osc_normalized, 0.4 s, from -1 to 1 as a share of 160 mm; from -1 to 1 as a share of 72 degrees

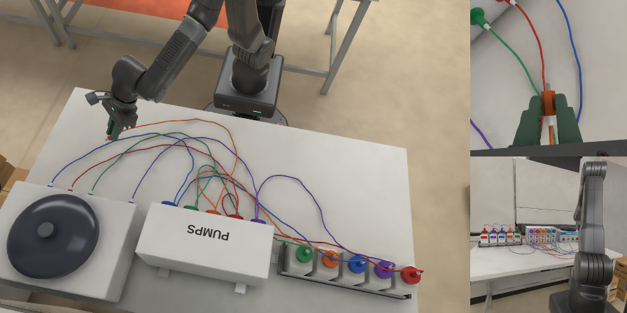R 528 -352 119, 37 -33 -87, -67 -75 0, 14. Base. Camera 967 61 972, -46 -4 -89, -20 98 6

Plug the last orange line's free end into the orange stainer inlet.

[0.638, 0.186, -0.113, -0.001, -0.001, 0.358, 1.00, 0.000, 0.000, 0.000]
